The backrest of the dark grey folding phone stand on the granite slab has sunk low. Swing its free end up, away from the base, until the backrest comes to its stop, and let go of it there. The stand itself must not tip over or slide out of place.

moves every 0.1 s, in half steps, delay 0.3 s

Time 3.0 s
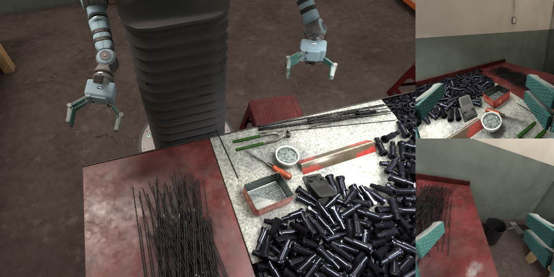C553 R409675395492529405403476501120e398633502 L573666438474507404404508527120e563619526

hold
R496488499 L507500485503492507500
R490468498 L518502463505480515500
R487456495 L524504448508472520500
R485452493 L524506446509470523497
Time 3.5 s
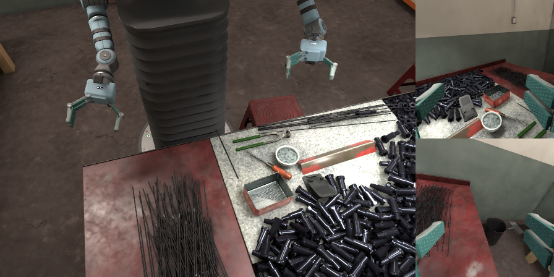C553 R409675395492529405403476501120e398633502 L574666438474507404404508526120e563619526

R485452495 L524506446509470524500
R485452495 L522508447509470526495
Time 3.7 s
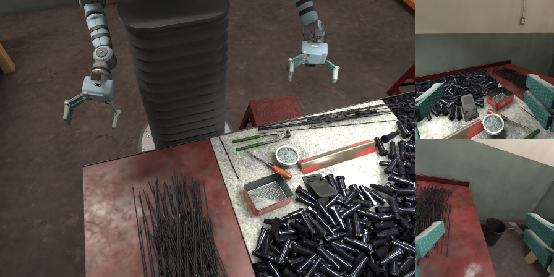C553 R408671395492529405403476501120e396632503 L576667433482508402402501519120e562620525

R485452495 L520512447511470525500
R487450493 L518512445513468525500
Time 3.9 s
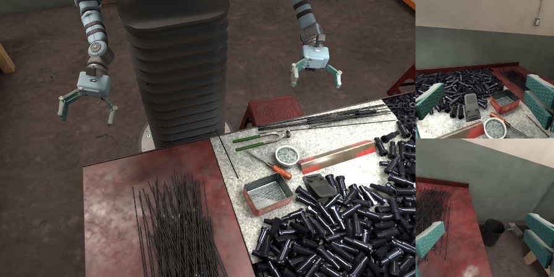C553 R406666394492530405403477501120e393631503 L578667427491510401401492508119e561622524

R491464496 L516512444513470525500
R495482497 L515512442513470525500
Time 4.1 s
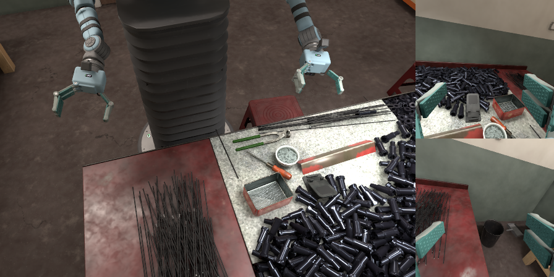C553 R404661394492530405403477501120e389629503 L580668422501512401402483497115e559625523

L513512441513470523500
L513512441515470524497
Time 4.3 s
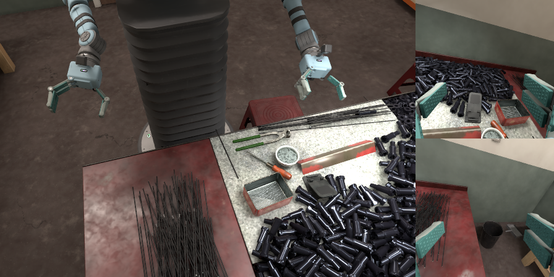C553 R403656393492530405403477501120e384628502 L582669416510517402404475486115e557627520

L513510439515472526500
L513504441515472526500
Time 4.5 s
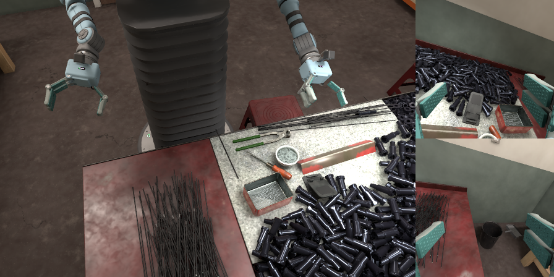C553 R403655393492530405403477501120e382627501 L583671409519522404409467474115e555631517

L510502443517474526500
L510500447516474528500
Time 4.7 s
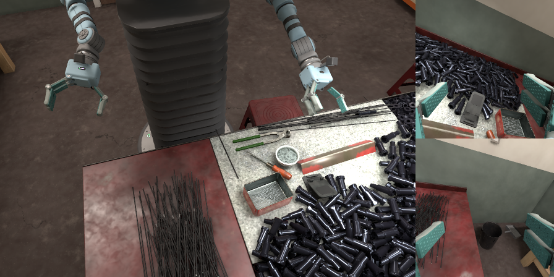C553 R403655393492529405403476501120e383627501 L585672402528531409417460461112e551636508

L509498451516476530500
L508496455516478530496
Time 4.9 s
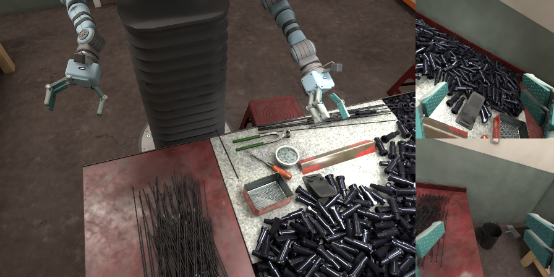C553 R403655393491529405403476501120e383627501 L586672397532536413423456453112e550637505

L505496460516480530500
L502494464516480530500
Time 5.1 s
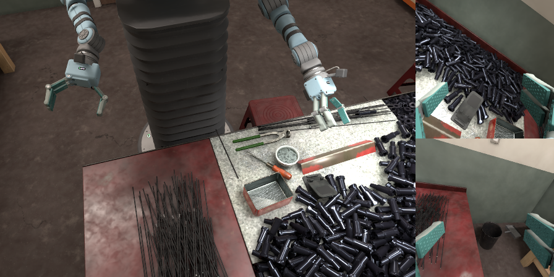C553 R403655393491529405403476501120e383627501 L587673391536545418432452444112e549639498

L501492467516482530500
L500490471516482532500
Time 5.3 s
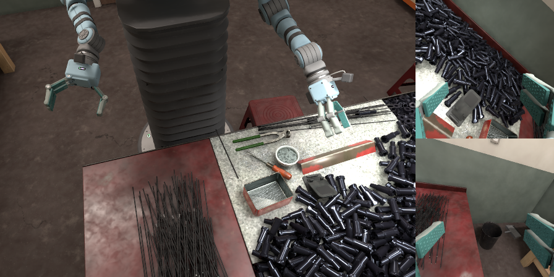C553 R403655393491529405403476501120e383627501 L588672387537553424442449436109e548639490

L499488475516482532500
L499486477516482532497
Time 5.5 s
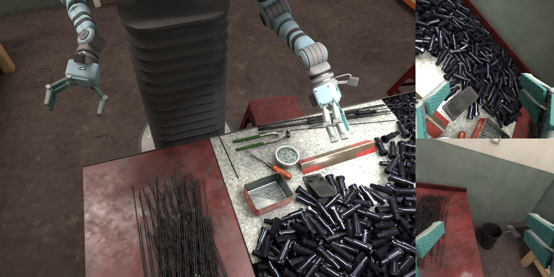C553 R403655393491529405403476501120e383627501 L588672383536561430453447429108e548639483

L498484481516482530500
L496482483516482530496
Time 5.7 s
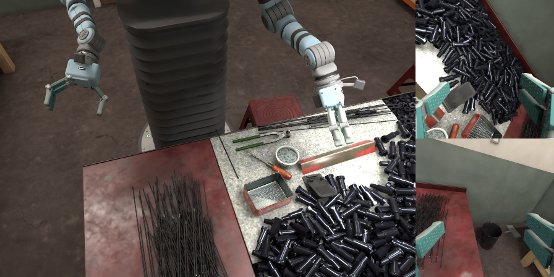C553 R403655393491529405403476501120e383627501 L588671380533569436464446424108e549637476

L493480484516482530500
L491478486516482532500
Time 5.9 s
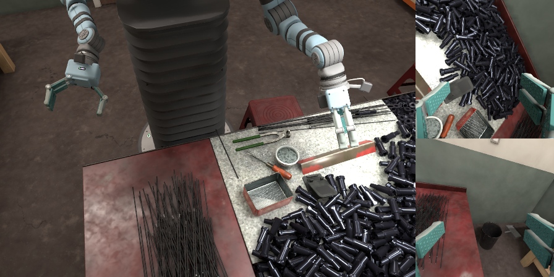C553 R403655393491529405403476501120e383627501 L587669378528576442475447419106e550634469

L488474487518482531500
L486470491518484529500
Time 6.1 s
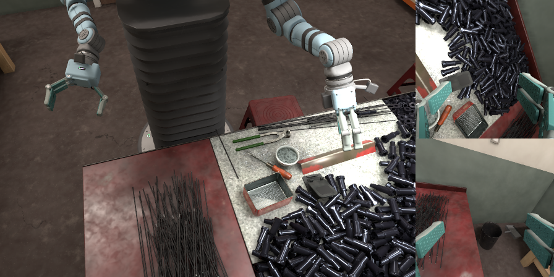C553 R403655393491529405403476501120e383627501 L587667376523583449486450414104e551631462

L481466492518484529500
L479462493518482529497
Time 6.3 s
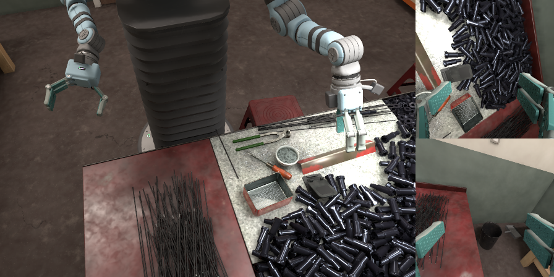C553 R403655393491529405403476501120e383627501 L586665375517588455498455411104e553627456

L482468496515486524497
L490484500508494512497
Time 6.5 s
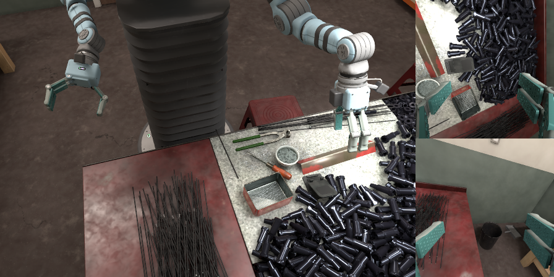C553 R403655393491529405403476501120e383627501 L584662374510592462508461408104e553622450

hold
hold
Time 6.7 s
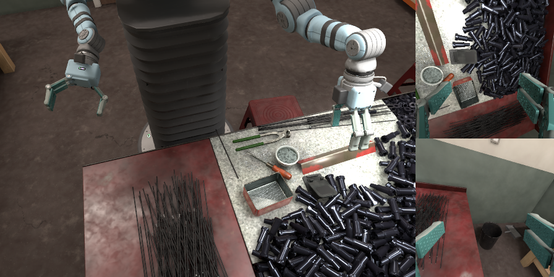C553 R403655393491529405403476501120e383627501 L582658373503595469517469407102e554617445

hold
hold
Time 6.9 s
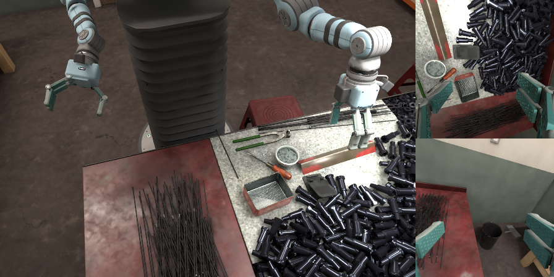C553 R403655393491529405403476501120e383627501 L581657373501596471519471406101e555614443

R500502500
R500506500e500506500 L500506500e500504498
R500516500e500516500 L502516500e500514498
R500526500e500528500 L500526500e500526498
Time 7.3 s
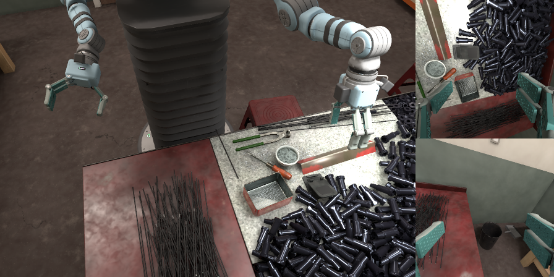C553 R403655393492529405403476501120e383627501 L581657373501596471519471406101e555614443

R500536500e500536500 L500534498e500536500
R500544500e502542500 L500544500e500542500
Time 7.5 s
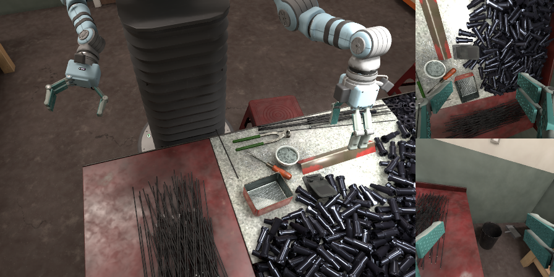C553 R403656393491529405403476501120e383627501 L581657373501596471519471406101e555614443

R500550500e504544501 L500550500e500544500
R500548500e502542500 L500546500e498542500
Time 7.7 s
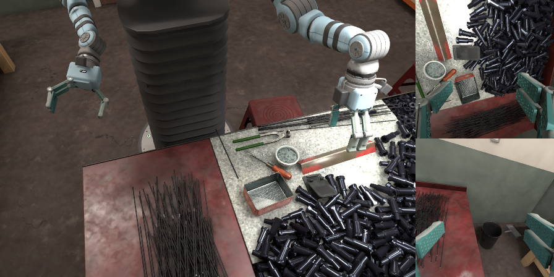C553 R403658393491529405403476501120e383630501 L581660373501596471519471406101e555617443

R500544502e500540500 L500544500e500542500
R500540502e498542500 L500542500e500542500
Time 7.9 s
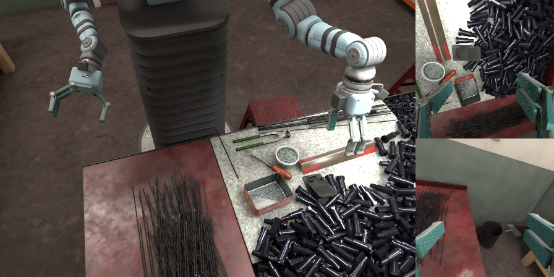C553 R403663393491529405403476501120e383635502 L581665373501596471519471406101e554621443

R500540500e498542500 L500540500e500542500
R500544500e500542500 L500542500e500542500
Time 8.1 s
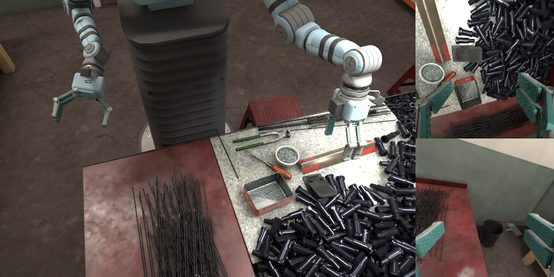C553 R403668393492529405403476501120e384639502 L581670373501596471519471406101e554625443

R500542500e500542500 L500542500e500542500
R500538500e498542500 L500540500e500542500
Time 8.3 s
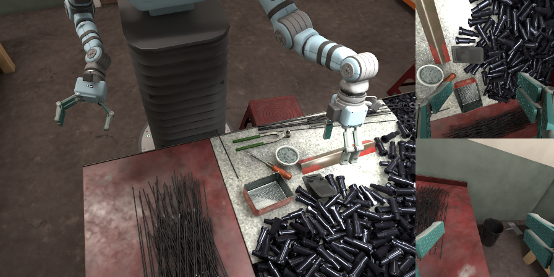C553 R403673393492529405403476501120e384643502 L581675373501596471519471406101e554630443

R500540500e498542500 L500538500e500542500
R500544500e500544500 L500544500e500544500
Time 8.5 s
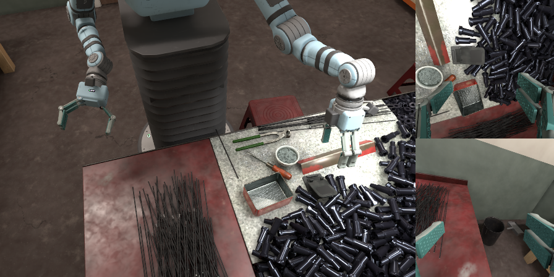C553 R403677393492529405403476501120e384648502 L581679373501596471519471406101e554634443

R500542500e498542500 L500542500e500542500
R500542500e498542500 L500542500e500542500
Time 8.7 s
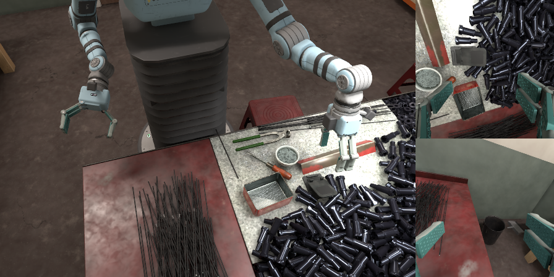C553 R403681393492529405403476501120e384652502 L581683373501596471519471406101e554639443

R500542500e498542500 L500540500e500542500
R500544500e500544500 L500544500e500544500
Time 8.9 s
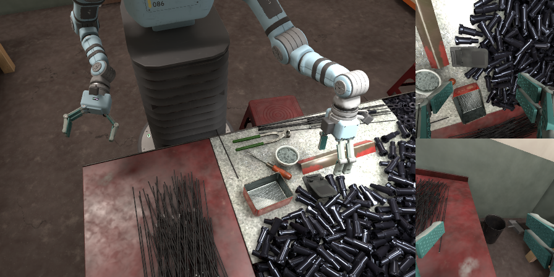C553 R403686393492529405403476501120e384657502 L581688373501596471519471406101e554643443

R500544500e498544500 L500544500e500546500
R500544500e498544500 L500544500e500544500
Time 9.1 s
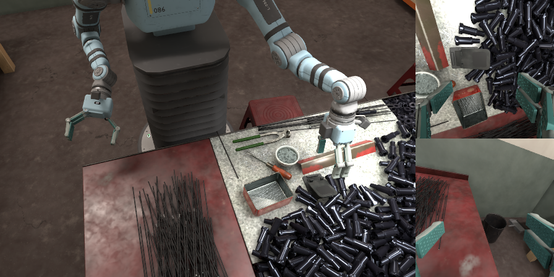C553 R403692393492529405403476501120e384663502 L581694373501596471519471406101e554650443

R500544500e500544500 L500544500e500544500
R500542500e500542500 L500544500e500544500
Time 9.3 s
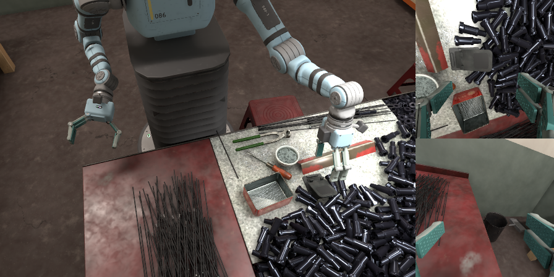C553 R403695393492529405403476501120e384666502 L581697373501596471519471406101e554652443

R500540500e498542500 L500540500e500542500
R500534500e494540499 L500534500e500542498
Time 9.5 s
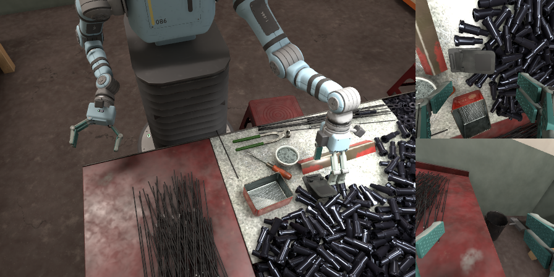C553 R403700393492529405403476501120e384671502 L581702373501596471519471406101e554657443

R500526500e494534501 L500524500e500534498
R500514500e496518499 L500512500e500520498
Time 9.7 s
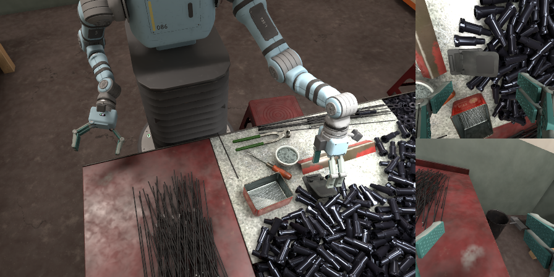C553 R403705393492529405403476501120e384675502 L582707373501596471519471406101e554662443

hold
hold
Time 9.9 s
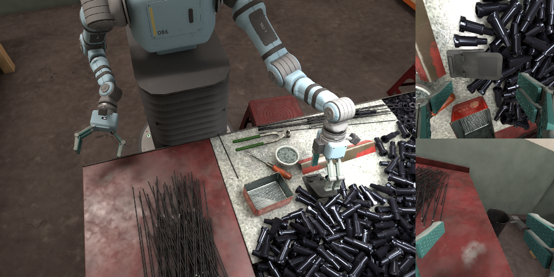C553 R403708393492529405403476501120e383680502 L581710373501596471519471406101e554666443

hold
hold
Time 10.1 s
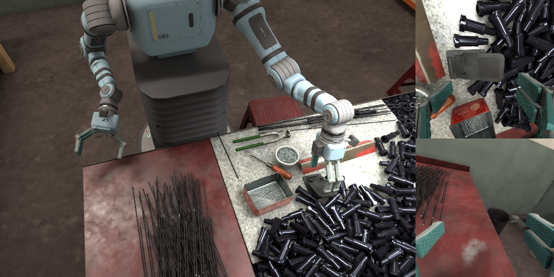C553 R403710393492529405403476501120e383682501 L581712373501596471519471406101e555669443

L518508502503498495500
L536516502505498489500
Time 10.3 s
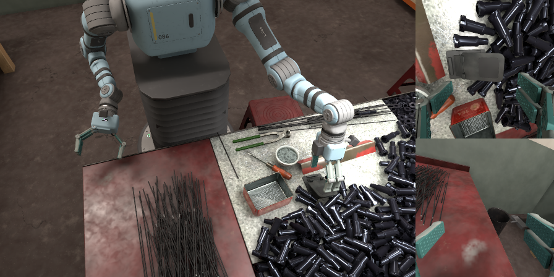C553 R403710393492529405403476501120e383682501 L582712373501596471519471406101e555669443

L537528500505496489500
L527540498503496488500
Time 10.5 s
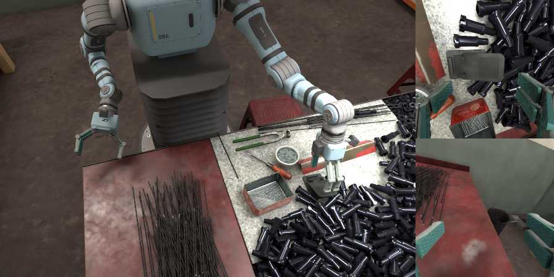C553 R403710393492529405403476501120e383682501 L582712373501596471519471406101e555669443

L515548497
L509550496501500494500
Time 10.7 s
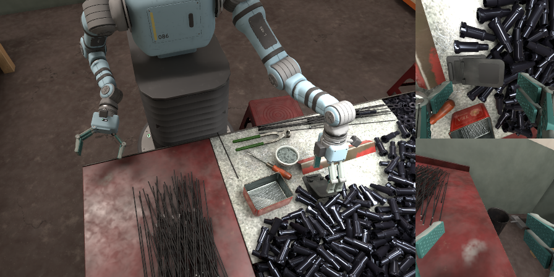C553 R403710393492529405403476501120e383682501 L585713373504596472519472406101e555667442

L505538495
L503524495
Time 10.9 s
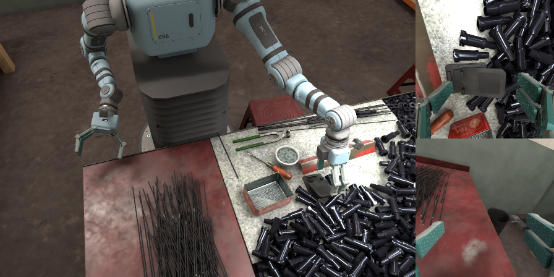C553 R403710393492529405403476501120e383682501 L588719373509596474519472406101e554666441

hold
L500504500
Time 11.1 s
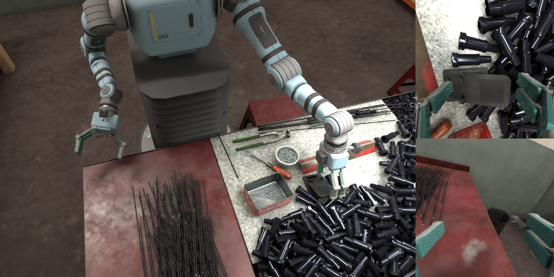C553 R403710393492529405403476501120e383682501 L589722373509596474519473406101e554665440

hold
L500502500500500500479
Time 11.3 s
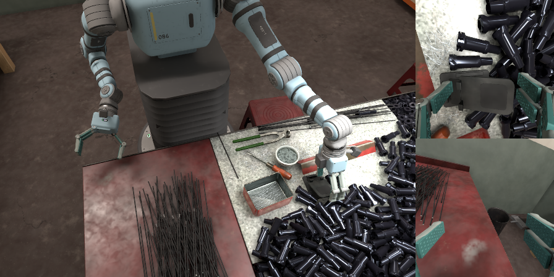C553 R403710393492529405403476501120e383682501 L589725372510596474519473406101e554664439

hold
hold
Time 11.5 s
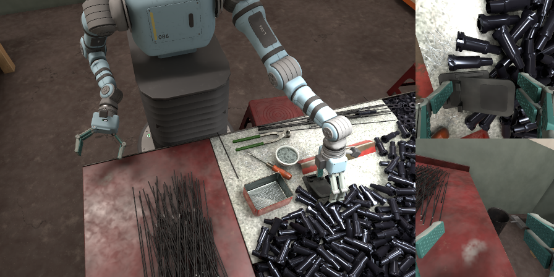C553 R403710393492529405403476501120e383682501 L589725372510596474519473406101e554664439

hold
hold
